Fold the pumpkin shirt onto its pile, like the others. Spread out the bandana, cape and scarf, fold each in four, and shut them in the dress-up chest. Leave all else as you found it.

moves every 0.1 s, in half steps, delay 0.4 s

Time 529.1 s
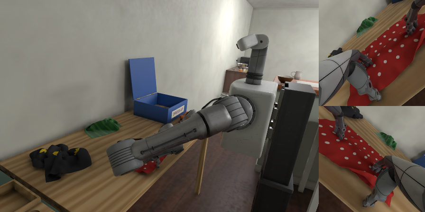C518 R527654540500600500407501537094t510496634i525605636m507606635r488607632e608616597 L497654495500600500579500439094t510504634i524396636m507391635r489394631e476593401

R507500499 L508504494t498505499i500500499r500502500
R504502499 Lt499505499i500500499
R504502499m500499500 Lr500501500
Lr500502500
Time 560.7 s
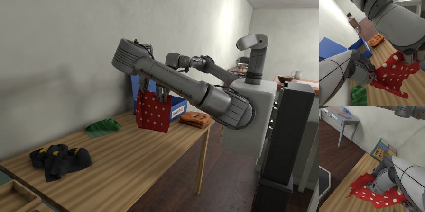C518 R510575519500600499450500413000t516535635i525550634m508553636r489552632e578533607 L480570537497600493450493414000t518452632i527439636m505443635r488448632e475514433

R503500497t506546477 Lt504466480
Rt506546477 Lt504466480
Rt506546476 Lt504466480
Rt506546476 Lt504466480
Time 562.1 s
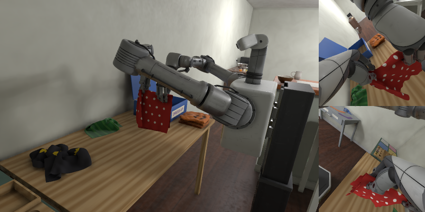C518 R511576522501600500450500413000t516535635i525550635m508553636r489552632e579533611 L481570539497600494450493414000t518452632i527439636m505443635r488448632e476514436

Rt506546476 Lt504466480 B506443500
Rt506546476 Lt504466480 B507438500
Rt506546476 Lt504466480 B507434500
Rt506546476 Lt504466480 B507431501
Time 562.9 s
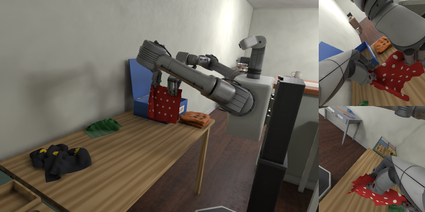C518 R528576561501600500451500413000t516535635i525550634m508553636r489552632e596533649 L498570578497600494450493414000t518452632i527439636m505443635r488448632e493514474

Rt506546476 Lt504466480 B508426501
Rt506546476 Lt504466480 B508428500
Rt506546476 Lt504466480 B508430500
Rt506546476 Lt504466480 B508433500
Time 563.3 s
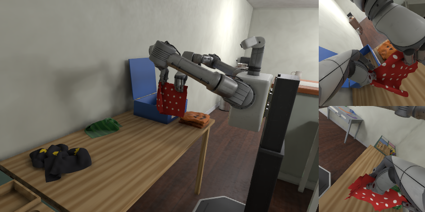C518 R540576589501600500451500413000t516535635i525550634m508553636r489552632e608533677 L510570606497600493450493414000t518452632i527439636m505443635r488448632e505514502

Rt506546476 Lt504466480 B507436500
Rt506546476 Lt504466480 B506440500
Rt506546476 Lt504466480 B506445501
Rt506546476 Lt504466480 B506451501
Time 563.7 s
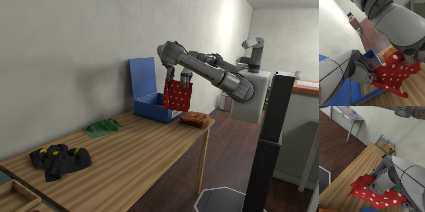C518 R552576617500600499451500413000t516535635i525550634m508553637r489552632e620533705 L522570634497600493450492414000t518452632i527439636m505443635r488448632e518514530

Rt506546476 Lt504466480 B505457500
Rt506546476 Lt504466480 B504463500
Rt506546477 Lt504466480 B503470500
Rt506546477 Lt504466480 B502477500
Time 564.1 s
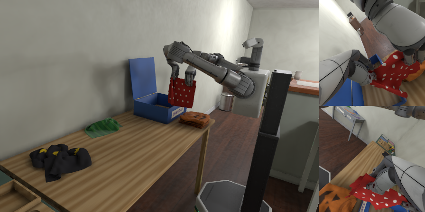C518 R563576641500600499451500413000t516535635i525550635m508553637r489552632e630533729 L533570658497600493450492413000t518452632i527439636m505443635r488448632e528514553

Rt506546476 Lt504466480 B501484500
Rt506546476 Lt504466480 B501492500
Rt506546476 Lt504466480
Rt506546477 Lt504466480
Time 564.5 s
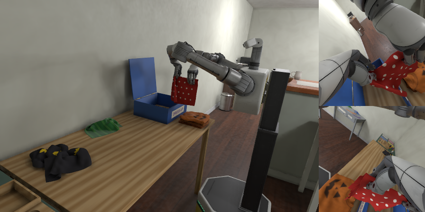C518 R569576655500600499451500413000t516535635i525550635m508553637r489552632e636533744 L539570673497600493451492413000t518452632i527439636m505443635r488448632e534514568

Rt506546477 Lt504466480
R503498500t506546476 Lt504466480
Rt506546476 Lt504466480
Rt506546476 Lt504466480
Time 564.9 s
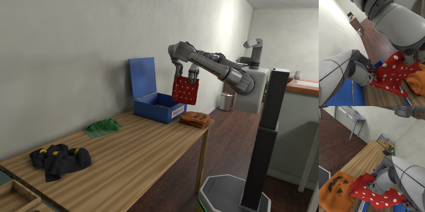C518 R571576659500600499451500413000t516535635i525550635m508553637r489552632e638533748 L541570676496600493450492413000t518452632i527439636m505443635r488448632e536514572

Rt506546476 Lt504466480
Rt506546477 Lt504466480
Rt506546477 Lt504466480
Rt506546476 Lt504466480
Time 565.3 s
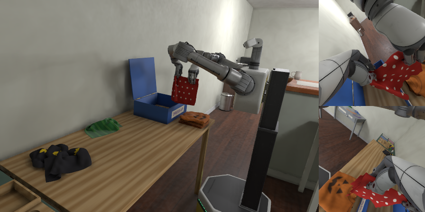C518 R570576659501600500451500413000t516535635i525550635m508553637r489552632e638533748 L540570676497600493451493413000t518452632i527439636m505443635r488448632e536514572

Rt506546476 Lt504466480
R497498503t506546476 L497498503t504466480
R490498510t506546477 L490498510501500501500t504466480
R480498520t506546477 L482500518t504466480
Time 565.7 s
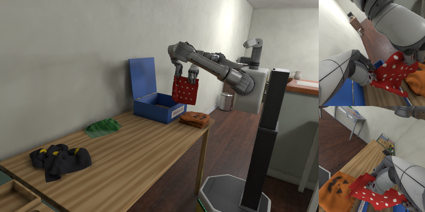C518 R570576659501600500451500413000t516535635i525550635m508553637r489552632e638533748 L540570676497600493451493413000t518452632i527439636m505443635r488448632e536514572

R472498526t506546476 L473500524503500503500t504466480
R468500530t506546476 L468500530506498503500t504466480
R465500533t506546476 L463500534506498503500t504466480
R462498536t506546476 L465500536504500504500t504466480e503516542
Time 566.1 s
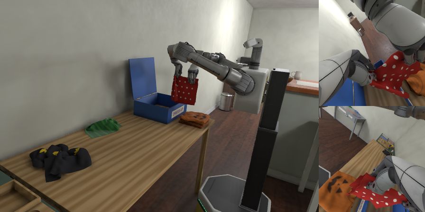C518 R569576660501600500451500413000t516535635i525550635m508553637r489552632e638534748 L539570677496600494451493413000t518452632i527439636m505443635r488448632e536514573

R463496537t506546477 L463500534504500504500t504466480e504514544
R463498537t506546477 L462498536504498504500t504466480e504516544
R462498536t506546476 L462498536504498504500t504466480e504522547
R462498536501502501500t506546476 L462498536506500506500t504466480e507520547
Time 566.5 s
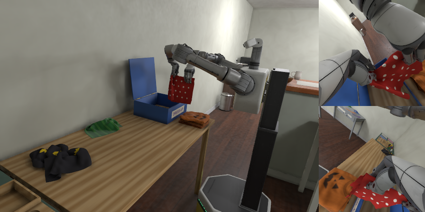C518 R562576666501600499451500413000t516535635i525550635m508553637r489552632e637536747 L532570683495600496451494413000t518452632i527439636m505443635r488448632e535518579

R462498536t506546476 L463500534507500504500t504466480e507522549
R462496536t506546476 L463500534506498503500t504466480e510522552
R462496536t506546476 L462500536504498504500t504466480e516524555
R461498534t506546476 L462500536506498506500t504466480e517522559
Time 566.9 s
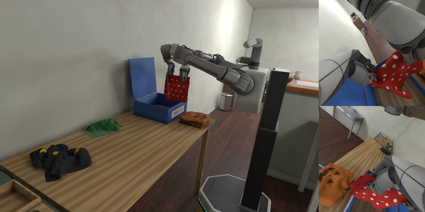C518 R554576674501600499451500413000t516535635i525551635m508553637r489552632e635537747 L524570692493600499452496412000t518452632i527439636m505443635r488448632e536520587

R463498534t506546476 L462500536t504466480
R465498533t506546476 L465498533504500504500t504466480
R468498530t506546476 L469498528504500504500t504466480
R475498523t506546476 L475498523504498504500t504466480
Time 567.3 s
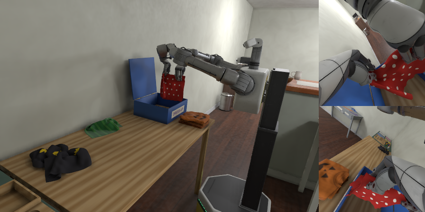C518 R545575682500600499450500413000t516535635i525551635m508553637r489552632e632538745 L515571700491600502453498412000t518452632i527439636m505443635r488448632e538524597

R480496517t506546476 L482498516t504466480
R489496509t506546476 L492498509503500503500t504466480
Rt506546476 L500500500t504466480
R503498497t506546476 Lt504466480
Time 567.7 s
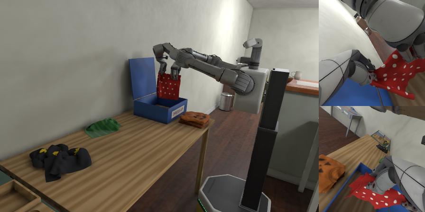C518 R537576690500600499450500413000t516535635i525551635m508553637r489552632e628540743 L507571707489599505453499412000t518452632i527439636m505443635r488448632e543528610

Rt506546476 Lt504466480
Rt506546476 Lt504466480
Rt506546476 Lt504466480
Rt506546476 Lt504466480
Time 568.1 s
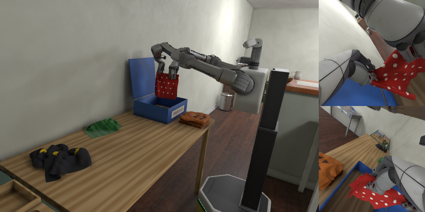C518 R534575693500600499450500413000t516535635i525551635m508553637r489552632e626540741 L504571711488599506453500412000t518452632i527439636m505443635r488448632e548529617

Rt506546476 Lt504466480
Rt506546476 Lt504466480
Rt506546476 Lt504466480
Rt506546476 Lt504466480
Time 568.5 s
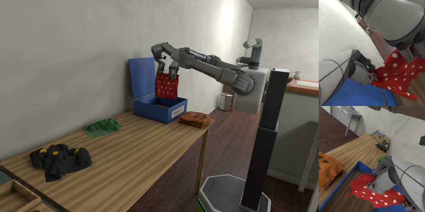C518 R534575693500600500450500413000t516535635i525551635m508553637r489552632e626540742 L504571710488599506453500412000t518452632i527439636m505443635r488448632e548529617

Rt506546476 Lt504466480
Rt506546476 Lt504466480
Rt506546476 Lt504466480
Rt506546476 Lt504466480
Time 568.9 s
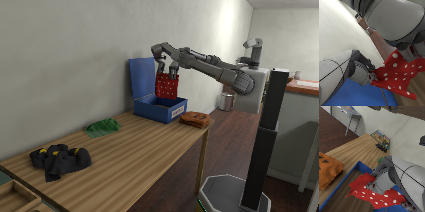C518 R534575693500600500450500413000t516535635i525551635m508553637r489552632e626540742 L504571710488599506453500412000t518452632i527439636m505443635r488448632e548529617

Rt506546476 Lt504466480
R500498494t506546476 L503498492t504466480
R496498487t506546476e487494490 L499498484t504466480
R489498477501500501500t506546476 L493498473t504466480
R484498468t506546476 L487498462t504466480
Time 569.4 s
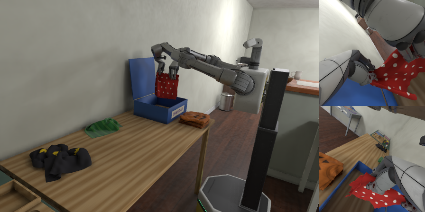C518 R534575693500600500450500413000t516535635i525551635m508553637r489552632e626540742 L504571710488599506453500412000t518452632i527439636m505443635r488448632e548529617

R480500461t506546476 L481498456t504466480
R479500456t506546476 L479500453t504466480e484500473
R477500455t506546476 L479500453t504466480
R477500458t506546476 L479500453500500503500t504466480
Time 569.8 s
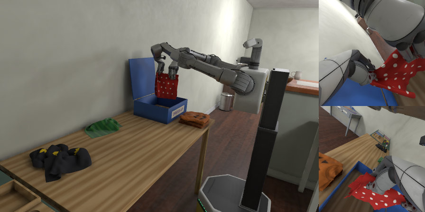C518 R533575691500600500450500413000t516535635i525551635m508553637r489552632e625539740 L503571709488599506453500412000t518452632i527439636m505443635r488448632e546529615

R479500459t506546476 L481500456t504466480
R480502461501500501500t506546476 L481500459t504466480
R483502463t506546476 L484500462t504466480
R486504466t506546476 L486504466t504466480
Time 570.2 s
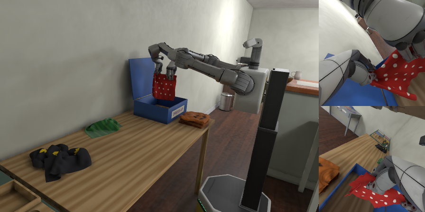C518 R528576683500600500450500413000t516535635i525551635m508553637r489552632e619539736 L497571700488599507453500412000t518452632i527439636m505443635r488448632e541529606

R486506469t506546476 L487506468t504466480
R487516473t506546476 L489516469t504466480
R489526475t506546476e482510482 L489526472t504466480e493514490
R490538476t506546476 L490538476t504466480
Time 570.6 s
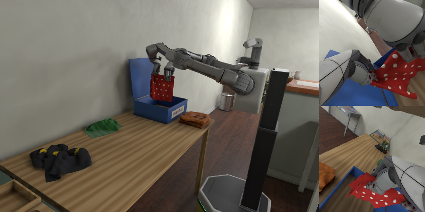C518 R523577675500600501450501413000t516535635i525551635m508553637r489552632e613539731 L493572692487599507453500412000t518452632i527439636m505443635r488448632e537529598

R490542479t506546476 L491542477500498500500t504466480
R490546479t506546476 L491546477t504466480
R493544479t506546477 L491542477500500500500t504466480
R496542476t506546477 L496540476t504466480
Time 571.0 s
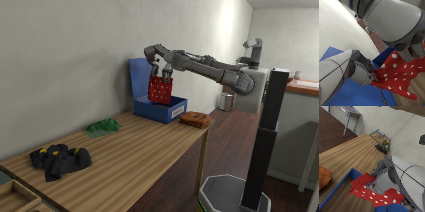C518 R520580669500600501450501413000t516535635i525551635m508553637r489552632e609541727 L490575686487599507453500412000t518452632i527439636m505443635r488448632e535531593

R497538475t506546476 L500538475t504466480
R501536473t506546476 L501536470t504466480e493518479
R504534470t506546476 L504534467t504466480
R504530467t506546477 L503530466t504466480
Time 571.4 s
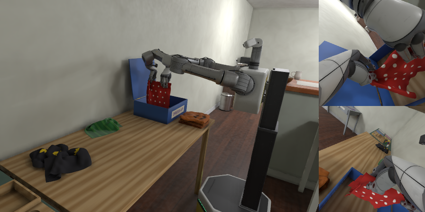C518 R517590664500600501450501413000t516535635i525551635m508553637r489552632e607545724 L487585681487599506454500411000t518452632i527439636m505443635r488448632e532536588

R501526465t506546477e487512482 L501526465t504466480
R500524466t506546476 L500522466t504466480
R500520469t506546476 L503520469t504466480
R501514476t506546476 L501514473t504466480
